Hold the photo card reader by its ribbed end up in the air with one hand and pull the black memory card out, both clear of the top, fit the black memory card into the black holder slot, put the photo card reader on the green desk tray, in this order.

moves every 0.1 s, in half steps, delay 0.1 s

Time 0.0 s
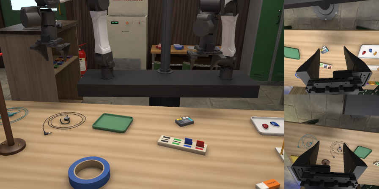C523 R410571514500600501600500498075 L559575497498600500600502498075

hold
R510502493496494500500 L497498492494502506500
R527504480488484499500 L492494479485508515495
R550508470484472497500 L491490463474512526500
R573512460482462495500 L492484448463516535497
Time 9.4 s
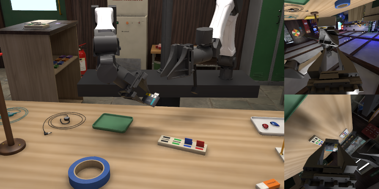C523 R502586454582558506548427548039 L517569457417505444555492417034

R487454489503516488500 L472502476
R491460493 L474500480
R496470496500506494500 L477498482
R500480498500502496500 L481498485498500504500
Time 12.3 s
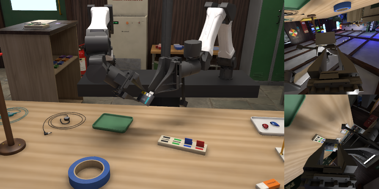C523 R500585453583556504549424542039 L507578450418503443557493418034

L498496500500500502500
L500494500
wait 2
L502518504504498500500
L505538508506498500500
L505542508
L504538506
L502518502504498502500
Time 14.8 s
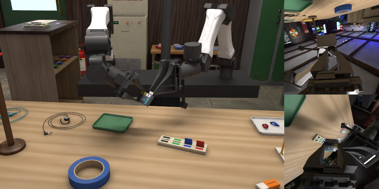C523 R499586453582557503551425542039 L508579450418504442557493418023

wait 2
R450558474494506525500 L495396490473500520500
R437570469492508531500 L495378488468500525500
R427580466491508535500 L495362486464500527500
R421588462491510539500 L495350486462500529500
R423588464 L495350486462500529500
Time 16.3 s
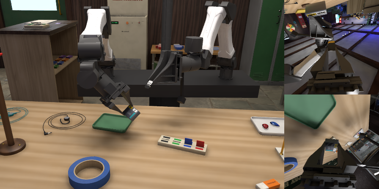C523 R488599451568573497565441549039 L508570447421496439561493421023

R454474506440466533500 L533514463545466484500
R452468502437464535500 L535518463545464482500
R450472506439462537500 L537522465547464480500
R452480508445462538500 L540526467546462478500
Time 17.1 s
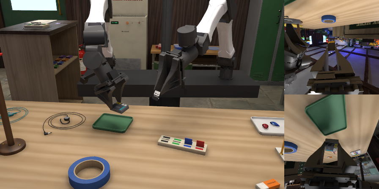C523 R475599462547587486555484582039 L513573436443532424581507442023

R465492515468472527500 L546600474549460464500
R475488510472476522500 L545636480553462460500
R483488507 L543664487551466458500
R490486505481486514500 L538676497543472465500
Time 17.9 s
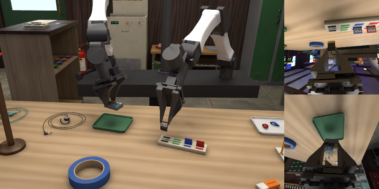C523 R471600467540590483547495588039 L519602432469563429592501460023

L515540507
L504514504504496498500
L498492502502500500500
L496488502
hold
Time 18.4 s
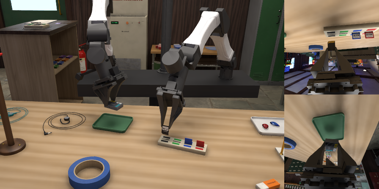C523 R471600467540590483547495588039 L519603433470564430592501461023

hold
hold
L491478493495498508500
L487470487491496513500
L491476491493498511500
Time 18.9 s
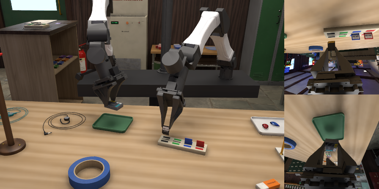C523 R471600467540590483547495588039 L519603433470565430592501461023

L496482494496500504500
L500488500
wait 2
L502512506502500498500
L505532508506500496500
L505544510508500495500
L507552510510500493500
L507560510
L509572513511500491500
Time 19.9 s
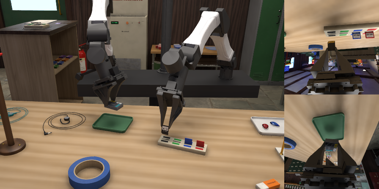C523 R471600467540590483547495588039 L519604432470564430592501461023

L512588523515500489500
L517600533521500484500
L531612542525500480500
L546618551528498476500
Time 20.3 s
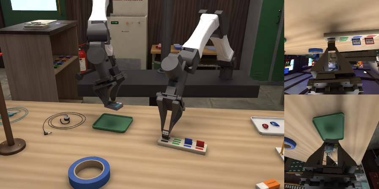C523 R471600467540590483547495588039 L519611434471568432592500461023

L548606548528498476500
L546602549526498478500
hold
hold
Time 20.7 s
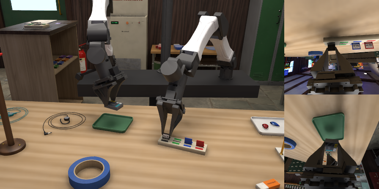C523 R471600467540590483547495588039 L520612434472568432592500461023

hold
L525558532515500487517
L510524519506500496500
L505512514504500498500
L498500504
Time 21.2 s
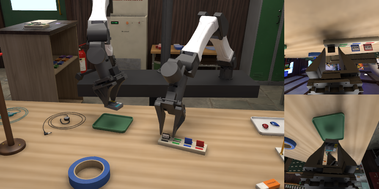C523 R471600467540590483547495588039 L521614435473570434592499461040

hold
hold
L500500502
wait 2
R495528486492496501500 L502464506498498500500
R490562481490496503500 L505430512
R487586485492496503500 L512414527498496500500
R484600495498496504500 L520400545500496498500
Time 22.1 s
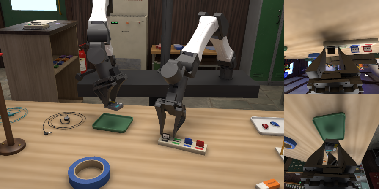C523 R471603466540590482547497588039 L521612436473571434592499461040

R484594497 L522386556
R484576495 L523386564498496500500
R485560491 L523398562
R487554491494498502500 L524414554500496500500
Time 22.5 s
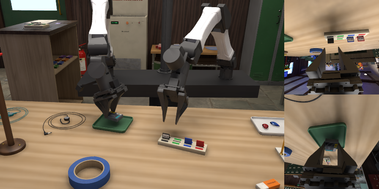C523 R470614468539591484546496588039 L523597443473569433592499461040

R490552497498498502500 L523434542500496500500
R490548503 L523452534
R494524498500500502500 L518470527502498498500
R497504492498500500500
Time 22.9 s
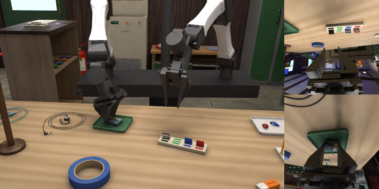C523 R469617467539590483546497589039 L525589446472568432592500462040

R497502492
hold
R497502492498500500500 L509484515
hold
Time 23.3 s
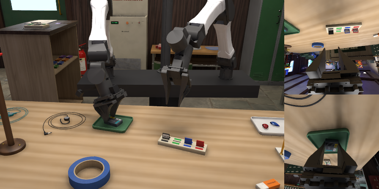C523 R470617467539590483546497589039 L526589447473569433592499462040

R497502492498500500517
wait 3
R498496494
R496464506502500500500
R493428517504498500500
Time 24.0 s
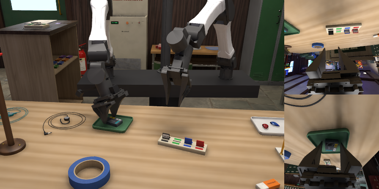C523 R470617467539590483546497589056 L526590447473569433592499462040

R492396521504496498500
R489368515500494496500
R485354507494494494500
R481362508492496495500
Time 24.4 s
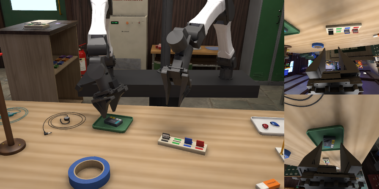C523 R468604468540590484546496589056 L526590447473569433592499462040

R483382513494498496500
R485402513496498496500
R491422511496498496500
R494436504494498496500
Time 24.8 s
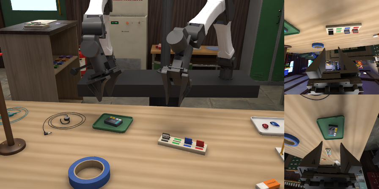C523 R466591468540590481546498589056 L526590447473569433592499462040

hold
hold
R500466500
hold
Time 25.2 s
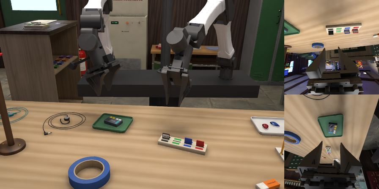C523 R465589469540590481546498589056 L526590447473569433592499462040

hold
hold
hold
hold
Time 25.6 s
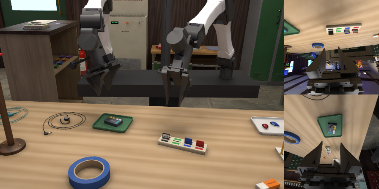C523 R465589470540590482546497589056 L526590447473569433592499462040

hold
hold
hold
hold
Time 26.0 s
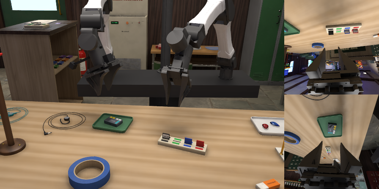C523 R465589470540590482546497589056 L526590447473569433592499462040

done
